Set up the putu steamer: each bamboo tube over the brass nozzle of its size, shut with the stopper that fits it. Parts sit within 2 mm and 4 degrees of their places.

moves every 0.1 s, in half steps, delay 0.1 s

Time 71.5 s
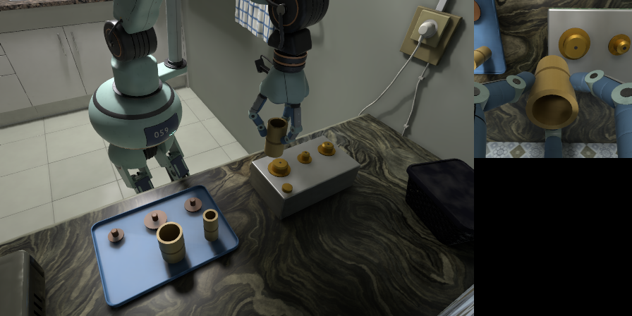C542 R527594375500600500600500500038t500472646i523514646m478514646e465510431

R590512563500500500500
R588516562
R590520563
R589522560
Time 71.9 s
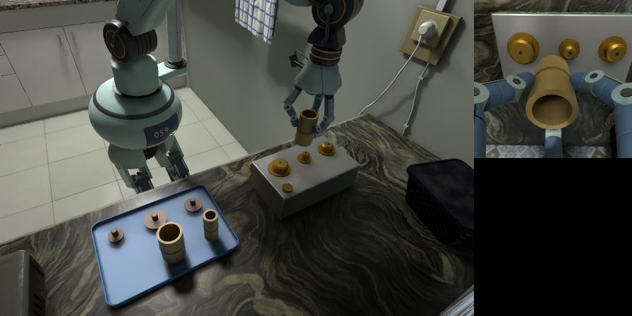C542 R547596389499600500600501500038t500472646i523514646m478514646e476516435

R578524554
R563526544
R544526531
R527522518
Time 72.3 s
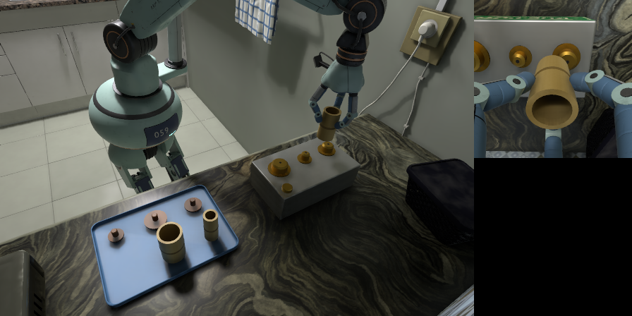C542 R564602401499600500600501500038t500472646i523514646m478514646e487526437

R512512509
hold
Rm519486490
hold
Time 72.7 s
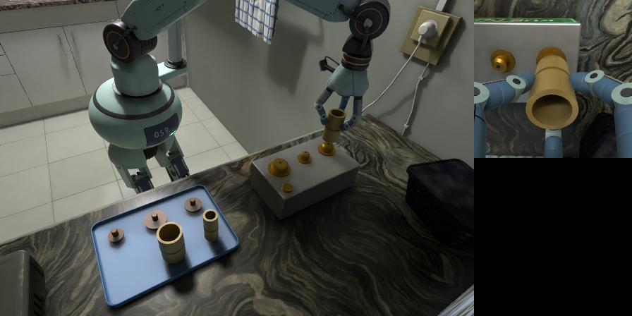C542 R568605403500600500600500500038t500472646i523514646m478514646e490529438

R501502498
R499516496
R500528494
R500530494
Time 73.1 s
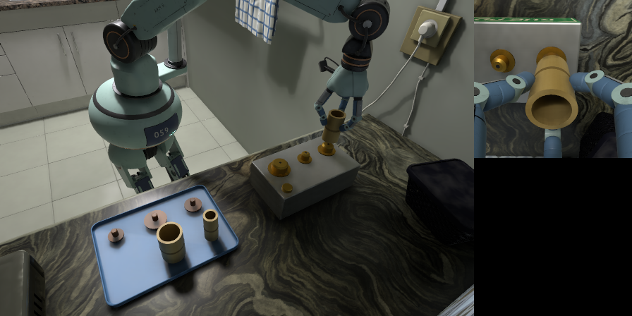C542 R568607403500600500600500500038t500472646i523513646m477513646e490529438

R501524498
R500522500
R499524502
R500524500
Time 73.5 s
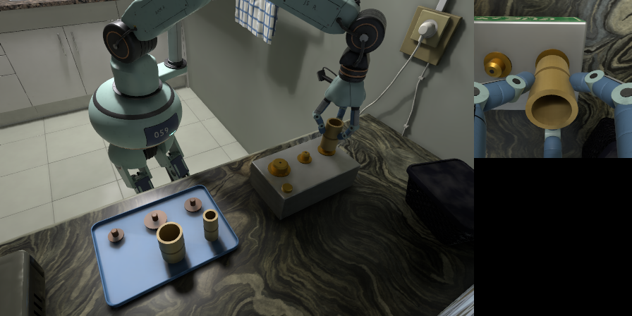C542 R568612402500600500600500500038t500472646i523513646m477513646e491531437

R500518500
R500510500
hold
hold
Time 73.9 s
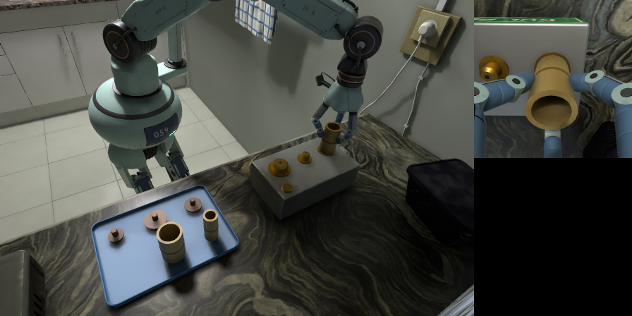C542 R568615402500600500600500500038t500472646i522513646m477513646e491531437

R500504500t500514495i485489493m515490493
R500502500t500505498i495496498m505497498
R500502500t500499500i501500500m499500500
R500498500t500497500i502501500m497501500
R500486500t500495500i504502500m496502500
R500468500t500494500i506504500m494504500
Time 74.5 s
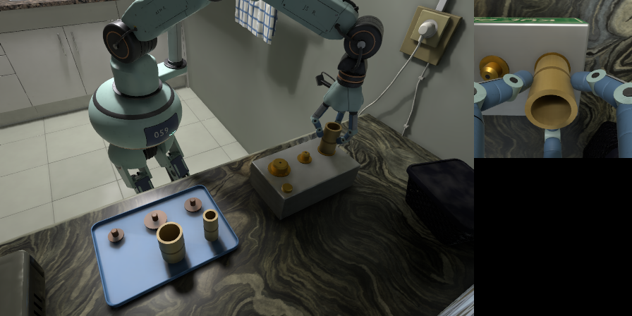C542 R568614402500600500600500500043t500469646i525515646m475514646e491531437

R497448497t500497500i505503500
R486438491
R460450470
R433468450
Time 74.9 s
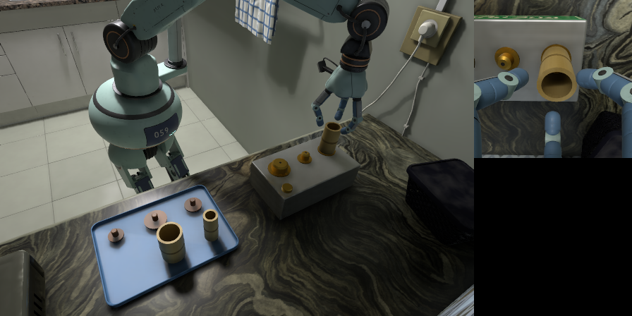C542 R566603401500600500600500500054t500464646i530518646m470517646e489528437

R418490438
R416502438
R416508438
R418512440
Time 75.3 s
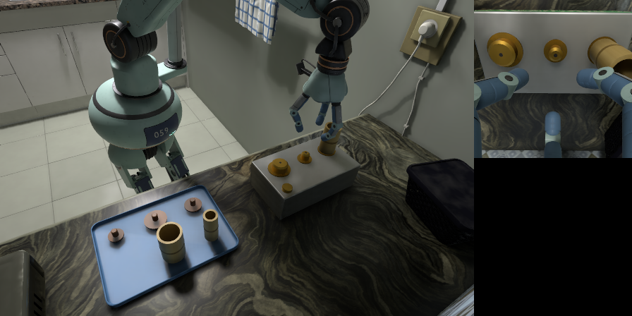C542 R548601388500600500600500500054t500465646i530518646m469517646e479519434

R418516440
R418518440
R420520439
R420524439
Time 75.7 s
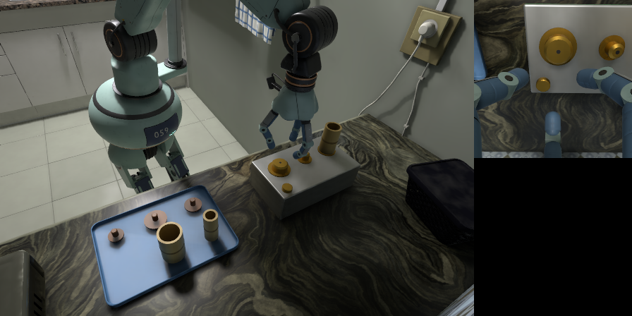C542 R530605375500600500600500500054t500465646i530518646m469517646e470514429

R418526440
R419526443
R421526442
R421530442
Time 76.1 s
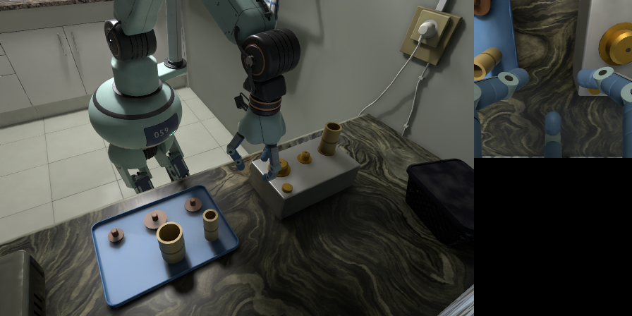C542 R513611362500600500600500500054t500465646i530518646m469517646e463513424

R423534442
R422538444
R433538450
R445534459500500500500
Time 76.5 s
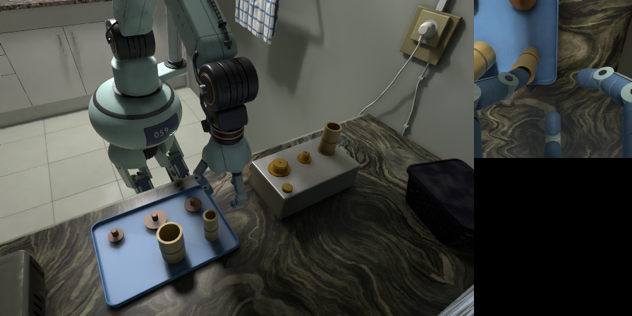C542 R496618349500600500600500500054t500465646i530518646m469517646e458515417

R463532472
R480526484
R491516495
hold
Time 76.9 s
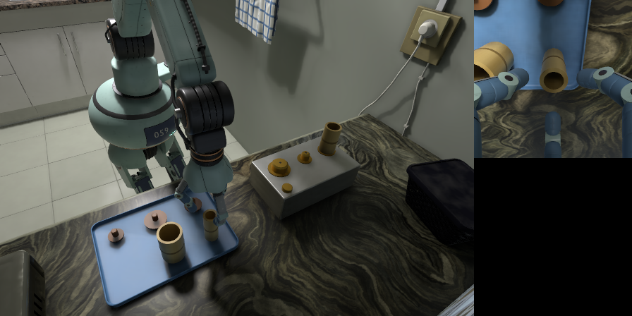C542 R489624344500600500600500500054t500465646i530518646m469517646e455519411

hold
R502520501t500504500i497498500m504498500
R504542501
R504548501t500504500i497498500
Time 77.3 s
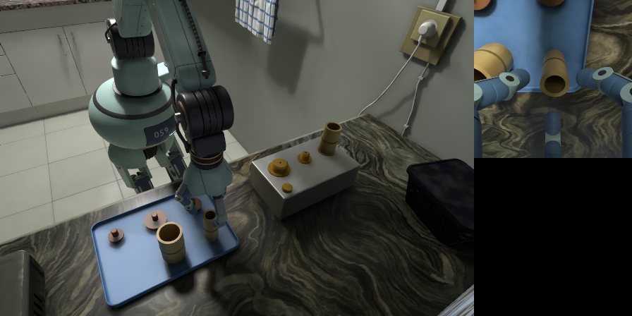C542 R489627344500600500600500500051t500467646i529517646m471517646e456520411

R500542500t500504500i497498500m504498500
R499530502t500504500i497498500m504498500
R499518502t500504500i497498500m504498500
R500508500t500504500i497498500m504498500
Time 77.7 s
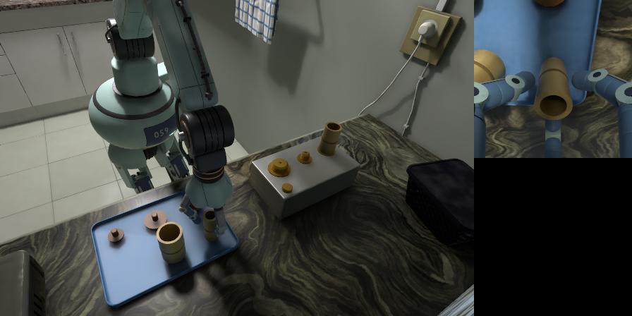C542 R489636344500600500600500500041t500472646i525515646m476514646e457524408

Rt500504500i497498500m504498500
Rt500504500i497498500m504498500
Rt500504500i497498500m504498500
Rt500504500i497498500m504498500
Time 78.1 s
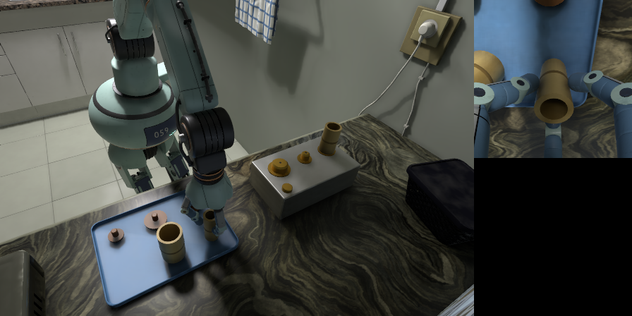C542 R489636344500600500600500500032t500477646i522513646m480512647e458524408

Rt500502499i497498499m503498499
Rt500508496i489493495m511493494
Rt500515493i481489490m519488489
R500496500t500516492i479488488m521488488
R500482500i480489489m520489489
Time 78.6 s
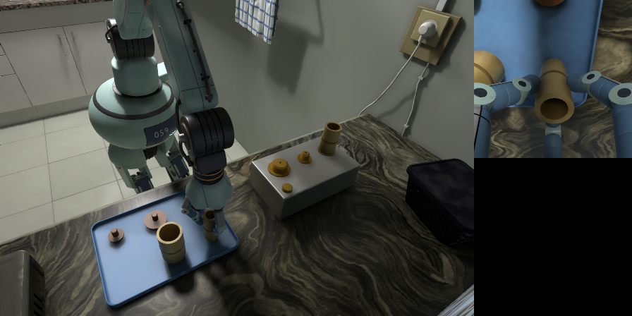C542 R489636344500600500600500500028t500478646i521512646m481511646e458524408

R502464501
R507442505t500515493
R516426514
R531416526
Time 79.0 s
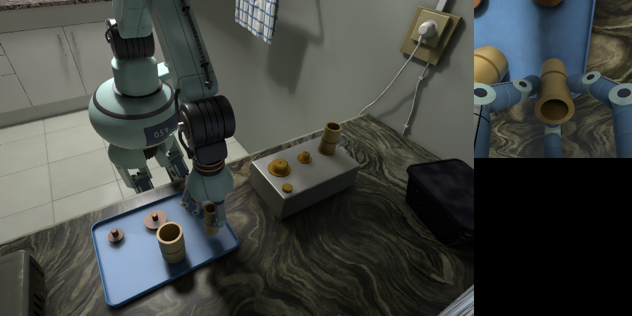C542 R490629344500600500600500500028t500479645i520512646m481510646e457520410

R546414536
R561424548
R571434556
R576448560
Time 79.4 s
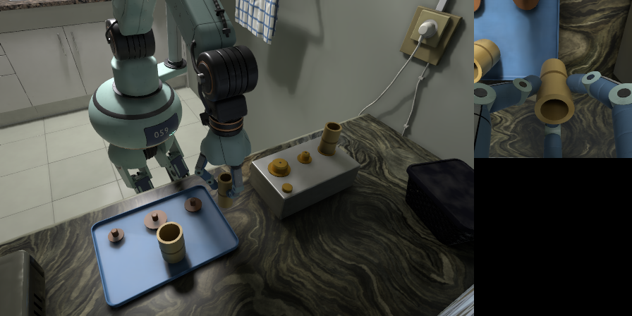C542 R499611352500600500600500500028t500479645i520512646m481510646e457513419

R579458563
R583468564
R583474564
R584482567
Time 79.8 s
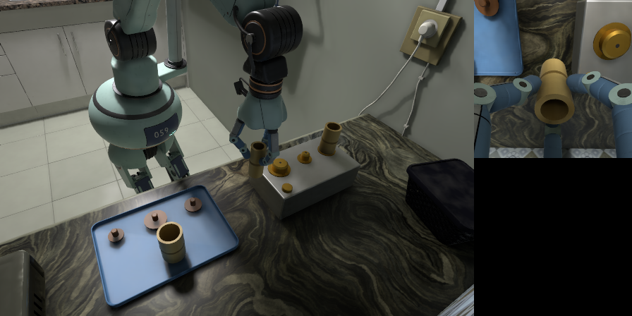C542 R517601366500600500600500500028t500479645i520512646m481510646e462510427

R588488568
R587498570500502500500i480488489m521490489
R584504567
R574512559
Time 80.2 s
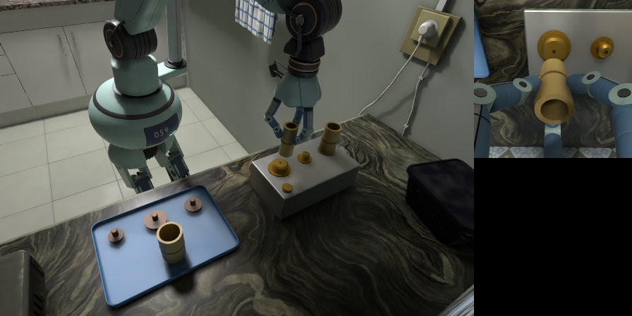C542 R535598381500600500600500500028t500479645i520512646m481511646e470513432

R563518549
R543522535
R525522520
R510514508
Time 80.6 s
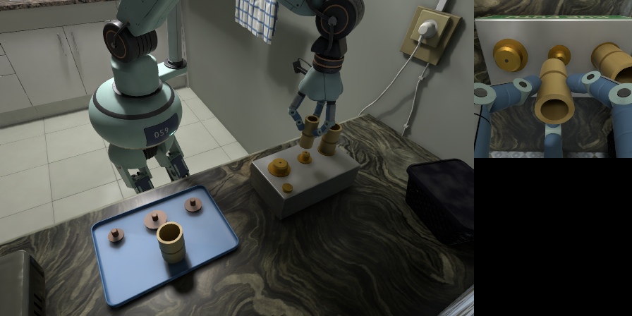C542 R549602391499600500600501499028t500479645i520512646m482511646e478517435

hold
hold
R498518499
R498534499
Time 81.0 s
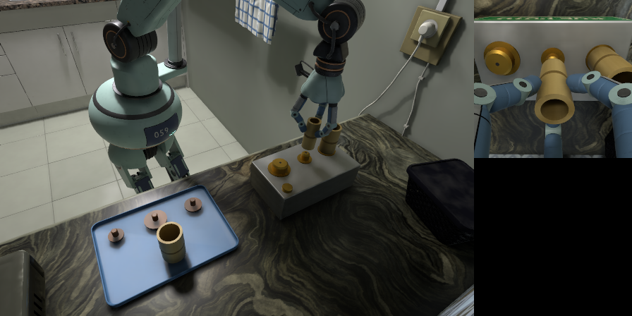C542 R550604392500600500600500500028t500479645i520512646m482511646e479518435

R501532498
R501524498
R498522499
R500524500
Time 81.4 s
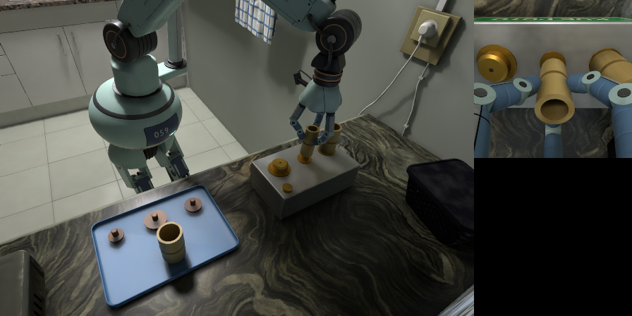C542 R550610392500600500600500500028t500479645i520512646m482511646e480520434

R500522500
R500520500
R500512500
hold
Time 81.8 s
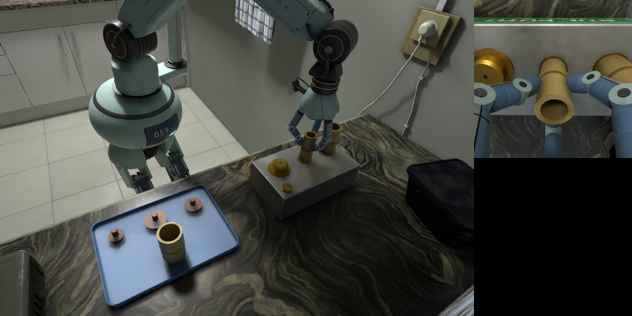C542 R550614392500600500600500500028t500479645i520511645m482511646e481521434

hold
R500504500t500507497i489494495m511495495
R500502500t500501500i499500500m501500500
Rt500498500i502501500m498501500
R500498500t500496500i503502500m497502500
R500486500t500489500i509505500m490506500
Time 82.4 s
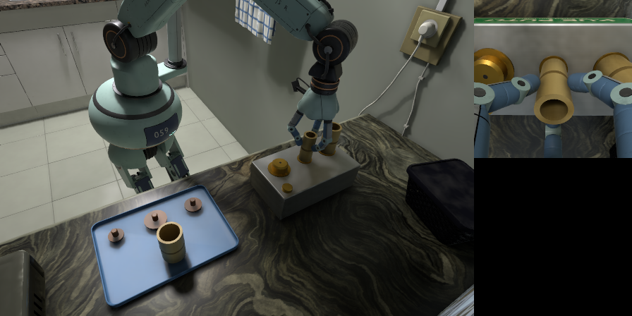C542 R550614392500600500600500500032t500477646i522513646m480512646e481521434

R500466500t500479500i518511500m481511500
R496446499t500483501i514508501
R486438491m490506500
R459452468m496502500
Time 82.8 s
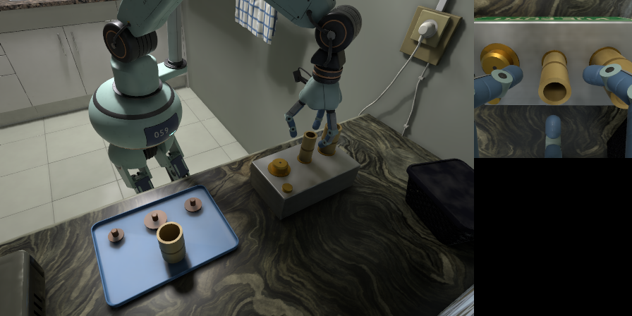C542 R549606392500600500600500500070t500457646i537521646m463522646e479519434

R430472447t500499500i501501500
R414490437t500499500
R414502437
R416510438
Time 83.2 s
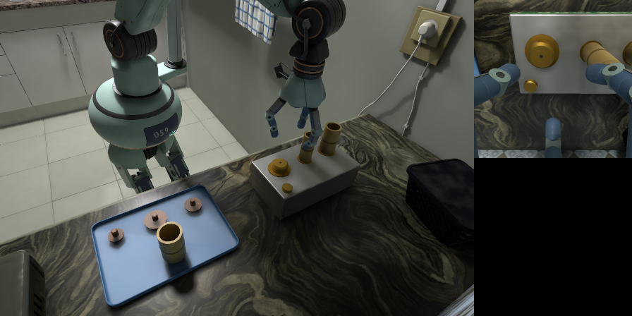C542 R534601380500600500600500500073t500455647i538522647m461523646e471513432

R416514439
R416516439
R416518438
R418522438
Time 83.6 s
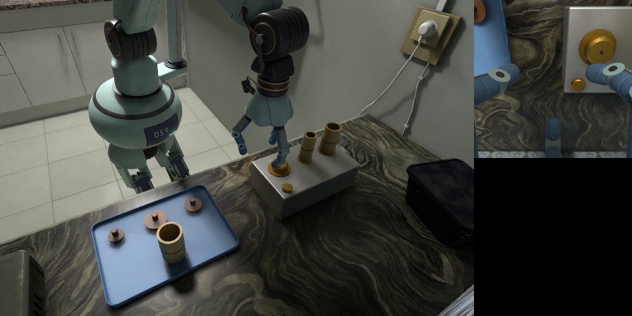C542 R516604367500600500600500500073t500455647i539522647m461523646e463510428

R418524440
R418526438500500500500
R416526439
R418528440
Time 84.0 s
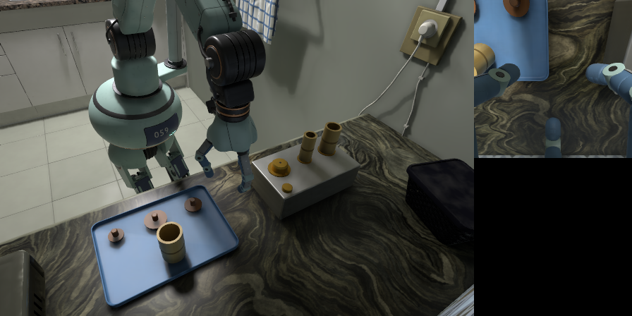C542 R498609354500600500600500500073t500455647i539522647m461523646e457511422

R418532440
R419536441
R423536442
R432536447
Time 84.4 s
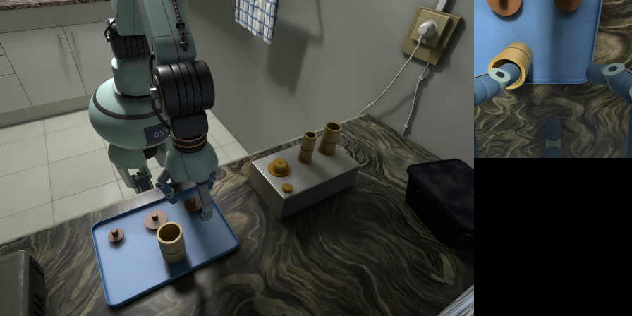C542 R480616341500600500600500500073t500455647i539522647m461523646e451515413

R443536458
R462532471
R478526484
R489516494
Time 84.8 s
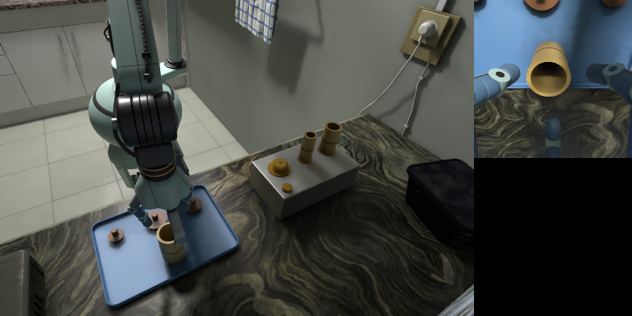C542 R469623333500600500600500500073t500455647i539522647m461523646e447520406

R498506499
hold
hold
R500520500t500505500i496497500m504498500
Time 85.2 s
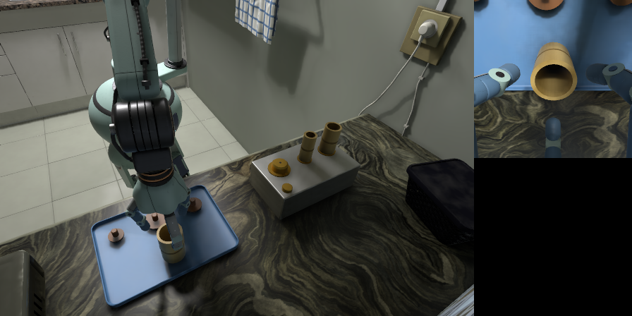C542 R469625332500600500600500500073t500455647i539522647m461523646e447521405

R499540502
R499546502t500505500i496497500m504497500
R500540500t500505500i496498500m504497500
R500528500t500505500i495498500m504498500
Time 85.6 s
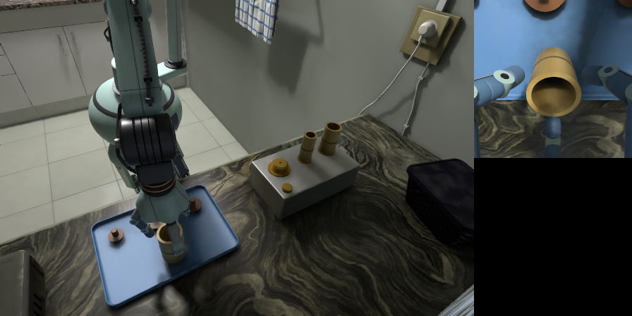C542 R469632332500600500600500500064t500460647i535520647m465520646e447523403

R500518500t500505500i495498500m504498500
R500508500t500505500i495497500m504498500
Rt500505500i496497500m504498500
Rt500501500i500499500m504498500
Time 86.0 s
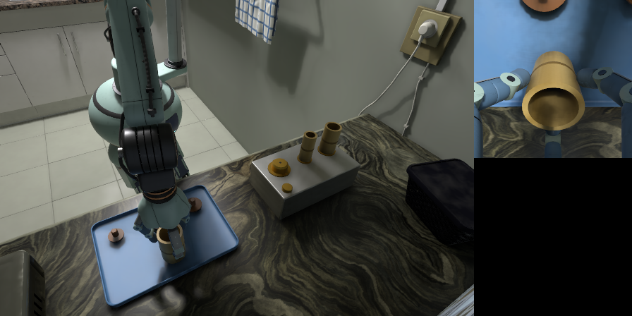C542 R469636332500600500600500500053t500467647i530517647m470518646e448526402

Rt500501499i499499499m500499500
Rt500508498i490494497m508495498
Rt500515495i481490493m516491494
Rt500519493i477487490m522487490
hold
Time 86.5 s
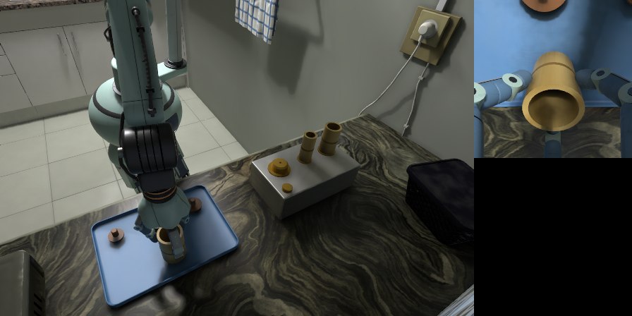C542 R469636332500600500600500500049t500469646i528517646m471517646e448525402

R500496500m522488491
R500484500i478486490
R504466501
R513448511
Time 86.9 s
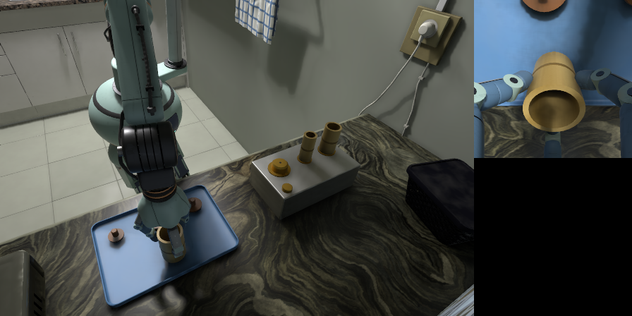C542 R469634332500600500600500500048t500469646i527517646m471516646e448525402

R528434523
R545430535
R560434545
R570442553
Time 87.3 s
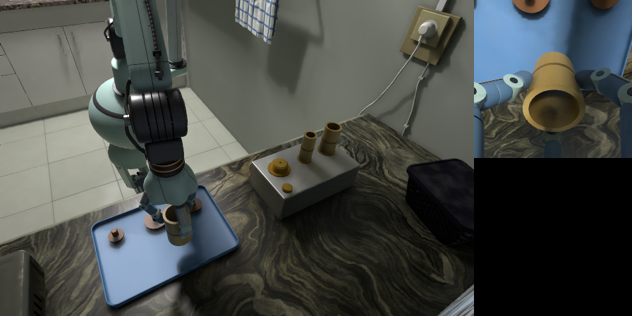C542 R474621337500600500600500500048t500469646i528516646m471516646e449518409

R575448557
R576456560
R578460560
R579466563
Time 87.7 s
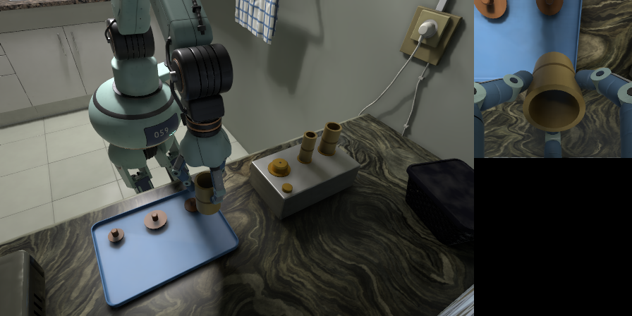C542 R492609351500600499600500500048t500469646i528516646m471516646e454510421

R581470564
R582476562
R584478562
R583484564
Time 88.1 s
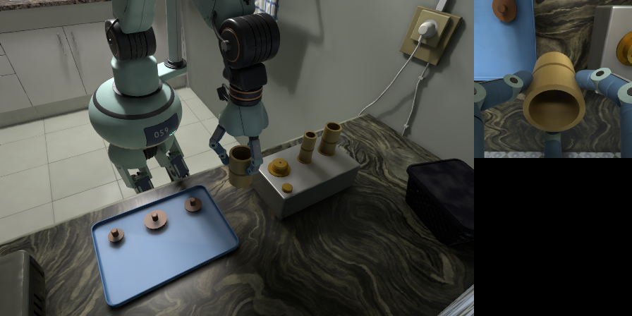C542 R508603363500600500600500500048t500469646i528516646m471516646e458509426

R580488566
R573496556t500517494m522489491
R563506549
R543514533
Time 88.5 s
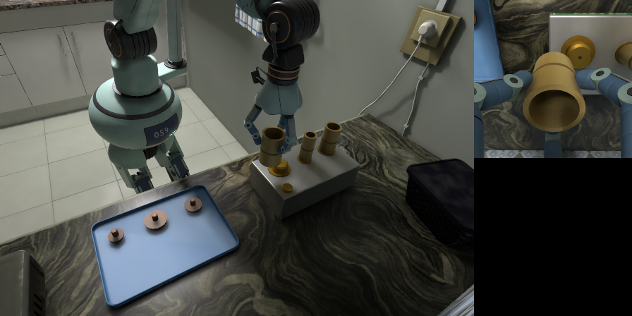C542 R525601376500600500600500500048t500469646i528516646m471516646e465509431

R525518520
R510512508
R503504503
hold
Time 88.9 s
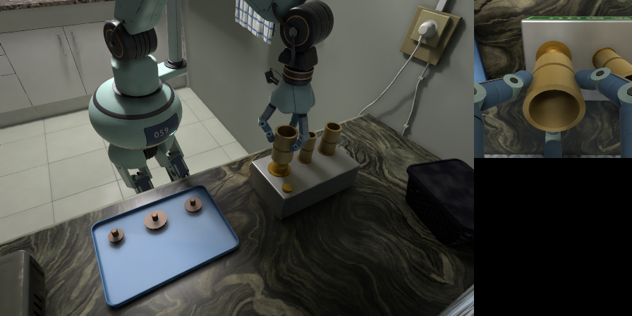C542 R532604381500600500600500500048t500469646i528516646m472517646e468511432

hold
R498514499
R497528501
R497530501
